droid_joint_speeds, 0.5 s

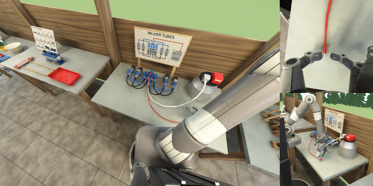R joints 53 32 -4 136 24 13 -87, 273 -301 48, 7 0 -100, 100 1 7, 22, tips 0 -24 158, 30 124 157, 0 21 160, -30 124 157. Torso joints 826. Base. Head 2 56. Camera 11 159 863, 56 2 -83, 3 -100 0

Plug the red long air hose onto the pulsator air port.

[-0.22, 0.18, -0.05, 0.00, 0.12, -0.26, 0.23, 0.86, 0.000, 0.000, 0.000, 0.000, 0.000, 0.000, 0.000, 0.000, 0.000, 0.000, 0.000, 0.000, 0.000, 0.000, 0.000, 0.000, 0.00, 0.00]
